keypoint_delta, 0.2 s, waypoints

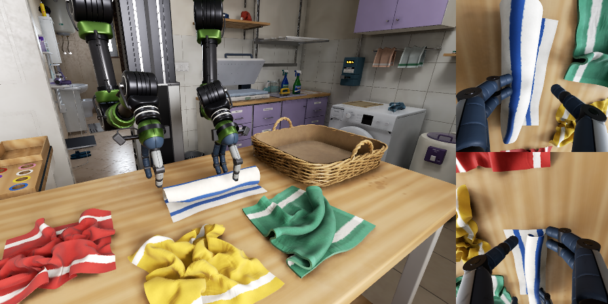R -190 286 555, 0 100 0, -50 0 87, 44, tips 0 -31 145, 12 30 147, -12 30 146. L 2 309 631, 7 99 -12, 50 -14 -85, 62, tips 0 40 145, 12 -39 147, -12 -39 147. Base. Camera 1263, 0 36 93, 100 0 0

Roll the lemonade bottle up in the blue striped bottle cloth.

R500500500498500504503500496t500500500i500500500m500500500 L504499492503499497498500504t500500500i500501500m500500500 B500500500
